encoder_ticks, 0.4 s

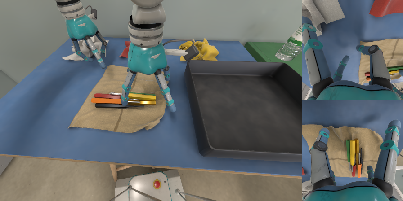R joints 75 25 -88 99 75 -75 -29, 368 -35 54, -1 0 -100, -50 87 1, 126, tips 0 -73 123, 91 0 113, 0 72 123, -90 0 114. L joints 72 24 -77 53 -94 72 -24, 565 130 46, -1 -9 -100, 42 -90 8, 28, tips 0 21 123, 96 0 109, 0 -21 123, -96 0 109. Torso joints 491. Base. Head -9 52. Camera 151 -11 278, 61 -9 -79, -15 -99 0
2906,2329,1050,3172,2905,1192,1714,126,0,-73,123,91,0,113,0,72,123,-90,0,114,2869,2326,1176,2651,977,2871,1774,28,0,21,123,96,0,109,0,-21,123,-96,0,109,491,0,0,2048,1950,2636

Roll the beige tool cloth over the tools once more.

2905,2332,1054,3181,2904,1187,1748,110,0,-60,123,95,0,109,0,61,123,-95,0,109,2875,2346,1170,2693,973,2883,1773,17,0,15,121,94,0,111,0,-12,120,-94,0,110,491,0,0,2048,1950,2636
